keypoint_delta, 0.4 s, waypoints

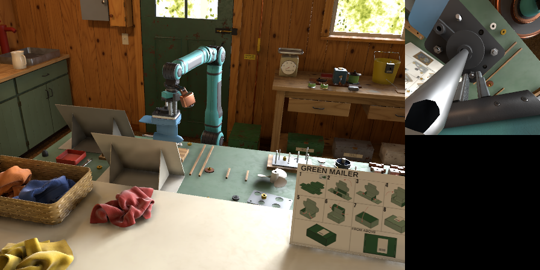R -146 686 1797, 0 100 0, 76 0 65, 17. Base. Camera 967, 1 41 91, 100 -2 0

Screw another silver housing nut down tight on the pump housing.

R497501498501499522499499480 B500500500
